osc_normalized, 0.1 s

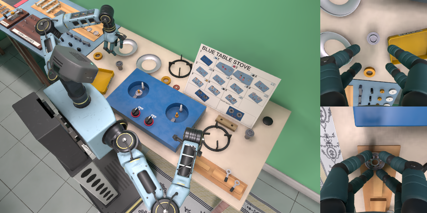R 280 -367 30, 0 0 -100, 98 18 0, 9, tips 20 -10 131, 19 16 131, -19 12 132, -19 -8 130. L 403 308 166, -1 0 -100, -95 -31 1, 45, tips 19 31 131, 19 -30 131, -19 -30 131, -19 30 131. Base. Camera -67 -586 1120, 34 40 -85, 72 -69 -3

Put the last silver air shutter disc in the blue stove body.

[0.003, 0.002, 0.069, 0.000, 0.000, 0.000, 1.00, 0.000, 0.000, 0.000, 0.000, 0.000, 0.000, 0.000, 0.000, 0.000, 0.000, 0.000, 0.000, 0.000, 0.000, 0.000, 0.000, 0.000, 0.000, 0.19, 0.000, 0.000, 0.000, 0.000, 0.000, 0.000, 0.000, 0.000, 0.000, 0.000, 0.000, 0.000, 0.000, 0.000, 0.000]
